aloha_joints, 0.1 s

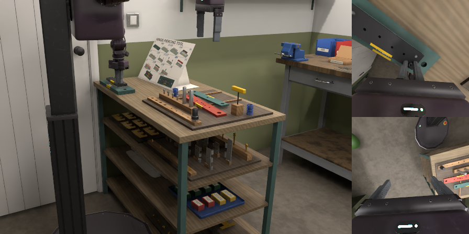R joints 10 126 0 128 -75 35 129, 339 -370 1236, 0 0 -100, 0 100 0, 110. L joints 39 97 -91 92 -37 4 -52, 236 573 882, 0 0 -100, 65 -76 0, 15. Torso joints 878. Base. Camera -157 -1420 1361, 33 89 -33, 94 -34 1
[0.676, 1.685, -1.590, 1.605, -0.653, 0.064, -0.914, 0.13, 0.172, 2.202, 0.008, 2.228, -1.306, 0.606, 2.258, 1.00, 0.878, 0.000, 0.000, 0.000]

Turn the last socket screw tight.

[0.684, 1.685, -1.596, 1.606, -0.655, 0.061, -0.399, 0.13, 0.172, 2.202, 0.008, 2.228, -1.306, 0.606, 2.258, 1.00, 0.878, 0.000, 0.000, 0.000]
